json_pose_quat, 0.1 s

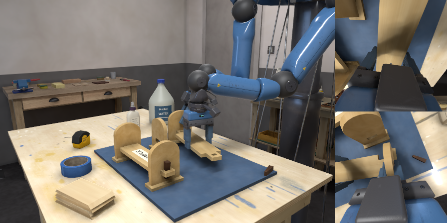R 503 -164 107, 48 -14 -86, -26 -96 1, 18. L 555 -2 69, 0 1 -100, -97 25 0, 73. Base. Camera 1161 676 412, -56 -80 -24, -82 58 -2
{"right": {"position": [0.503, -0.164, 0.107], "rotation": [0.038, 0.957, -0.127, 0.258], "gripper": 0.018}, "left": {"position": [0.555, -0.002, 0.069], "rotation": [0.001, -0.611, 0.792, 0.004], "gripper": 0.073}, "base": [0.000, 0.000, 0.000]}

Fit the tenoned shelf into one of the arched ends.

{"right": {"position": [0.503, -0.162, 0.108], "rotation": [0.035, 0.957, -0.126, 0.259], "gripper": 0.000}, "left": {"position": [0.555, -0.003, 0.070], "rotation": [0.000, -0.611, 0.792, 0.002], "gripper": 0.063}}
